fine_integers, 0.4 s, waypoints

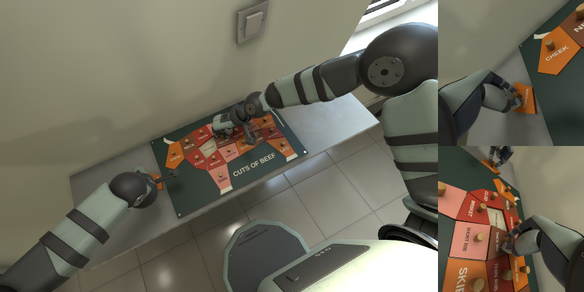R 529 -8 36, -1 2 -100, 59 81 1, 3, tips 13 29 105, 13 52 106, 6 37 60, -9 34 54. L 496 271 28, -1 0 -100, -94 -35 1, 5, tips 12 -27 104, 13 -51 105, 6 -37 62, -8 -34 55. Base. Camera 231 108 649, 40 -13 -91, -44 -90 -6
52902,-751,3571,-9715,-29675,-297,285,1268,2879,10493,1287,5159,10557,562,3689,6022,-870,3381,5387,49621,27095,2777,25696,-17922,-60,490,1248,-2652,10409,1296,-5127,10525,552,-3677,6234,-816,-3361,5507,0,0,0

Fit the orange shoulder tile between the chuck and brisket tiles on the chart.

52950,-769,3088,-9720,-29671,-308,0,1279,3183,10443,1336,4889,10536,561,3681,6002,-871,3382,5427,49642,27066,2781,25689,-17924,-61,0,1283,-3009,10367,1304,-4711,10466,552,-3677,6034,-816,-3361,5407,-9,5,-1
